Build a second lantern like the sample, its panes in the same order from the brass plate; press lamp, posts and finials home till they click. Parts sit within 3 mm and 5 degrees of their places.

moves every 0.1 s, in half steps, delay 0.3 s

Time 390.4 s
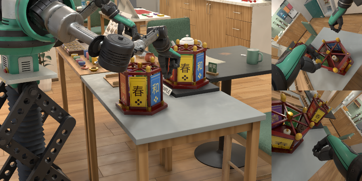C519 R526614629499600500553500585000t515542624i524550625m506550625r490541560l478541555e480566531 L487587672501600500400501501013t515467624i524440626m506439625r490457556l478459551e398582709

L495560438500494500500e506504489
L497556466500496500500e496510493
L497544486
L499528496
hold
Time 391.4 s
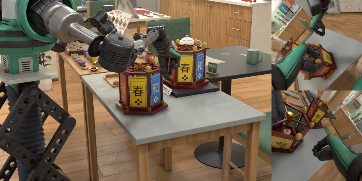C519 R526614629499600500553500585000t515542624i524550625m506550625r490541560l478541555e480566531 L485604646500600500400500490013t515467624i524440626m506439625r490457556l478459551e403587700

L497502497
hold
L499502499
L500504500
L500508500
L500510500
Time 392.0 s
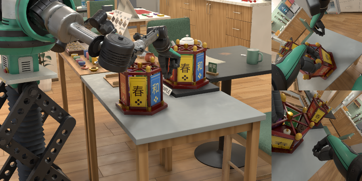C519 R526614629499600500553500585000t515542624i524550625m506550625r490541560l478541555e480566531 L484604646501600500400500490013t515467624i524440626m506439625r490457556l478459551e403587700

L500510500
hold
hold
hold
L500502500t501491498i500504499m500503499
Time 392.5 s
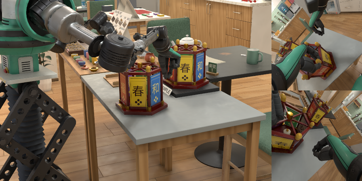C519 R526614629499600500553500585000t515542624i524550625m506550625r490541560l478541555e480566531 L484606646500600500400500490013t515467624i524440626m506439625r490457556l478459551e402588700

Lt500497499i500502499m500501499
Lt500501500i500499500m500499500
Lt500501500i499499500m500499500
L500496500t500502500i499498500m500498500
L500492500t500502500i500497500m500497500
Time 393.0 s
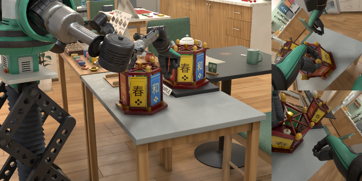C519 R526614629499600500553500585000t515542624i524550625m506550625r490541560l478541555e480566531 L484606646500600500400500490014t515468624i524439625m506438625r490457556l478459551e402588700

L500488500t500505500i500493500m500494500r500501501l500501501
L501486501t500496500i500504500m500502501r500503510l501502509
L501484501t500494500r500502510
L500484500m500505500
L499488499t500494500i500506500m500506500
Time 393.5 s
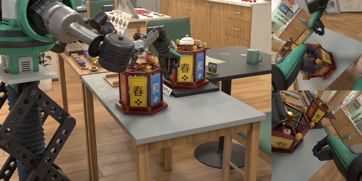C519 R526614629499600500553500585000t515542624i524550625m506550625r490541560l478541555e480566531 L485605646501600500400501490024t515472625i524434626m506433625r490458557l478459552e403588700

L500492500t500495500i500506500m500506500
Lt500495500i500506500m500506500
Lt500495500i500506500m500506500
Lt500495500m500506500
Lt500494498i499505498m500504498
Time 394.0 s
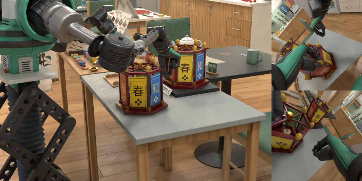C519 R526614629499600500553500585000t515542624i524550625m506550625r490541560l478541555e480566531 L485602646500600500400500490004t515463625i524445626m506442626r490460566l479461560e404587700

Lt501492497i499505498m500504498r500500499l500500498
L500504500t501492497m499504498r500500498
L500508500t501490497i499504498m499504498r500500497l500500497
L499512499t501490497i498505498m499505498r500500497
L499518499t501489496r500500497l500500498
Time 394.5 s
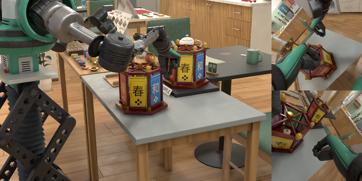C519 R526614629499600500553500585000t515542624i524550625m506550625r490541560l478541555e480566531 L485602646501600500400500490000t515458624i524450625m507448625r490460565l479461559e404587700

L500524500t502488496i498506498m500505498l500499498
L500528500t502487495i498507497m500505497r500499498
L500530500l500499499
Lt501493498i499506498m500503499
Lt501494498i499505498m500503499r500500501l501501501
